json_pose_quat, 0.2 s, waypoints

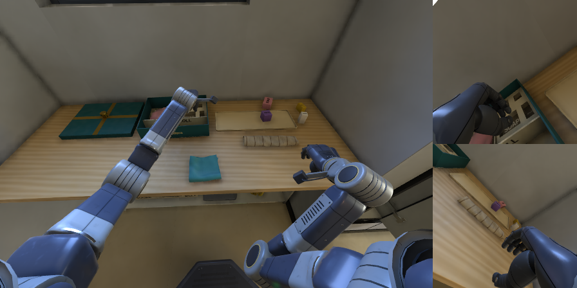R 417 -341 947, 24 -19 -95, 96 -7 26, 50, tips 15 14 125, 21 79 125, 4 80 125, -13 79 122, -27 82 109. L 770 58 953, 34 0 -94, -94 1 -34, 3, tips 15 -38 125, 21 -56 125, 4 -56 125, -12 -56 122, -27 -58 109. Base. Camera 111 -9 1414, 67 -3 -74, -5 -100 0
{"right": {"position": [0.417, -0.341, 0.947], "rotation": [0.154, 0.730, 0.665, 0.027], "gripper": 0.050, "thumb": [0.015, 0.014, 0.125], "index": [0.021, 0.079, 0.125], "middle": [0.004, 0.080, 0.125], "ring": [-0.013, 0.079, 0.122], "little": [-0.027, 0.082, 0.109]}, "left": {"position": [0.770, 0.058, 0.953], "rotation": [0.124, -0.692, 0.700, -0.123], "gripper": 0.003, "thumb": [0.015, -0.038, 0.125], "index": [0.021, -0.056, 0.125], "middle": [0.004, -0.056, 0.125], "ring": [-0.012, -0.056, 0.122], "little": [-0.027, -0.058, 0.109]}, "base": [0.000, 0.000, 0.000]}

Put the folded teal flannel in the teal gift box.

{"right": {"position": [0.417, -0.339, 0.948], "rotation": [0.156, 0.730, 0.665, 0.026], "little": [-0.027, 0.081, 0.109]}, "left": {"position": [0.770, 0.059, 0.953], "rotation": [0.123, -0.692, 0.700, -0.124], "gripper": 0.004, "middle": [0.004, -0.056, 0.126]}, "base": [-0.008, -0.018, 0.000]}
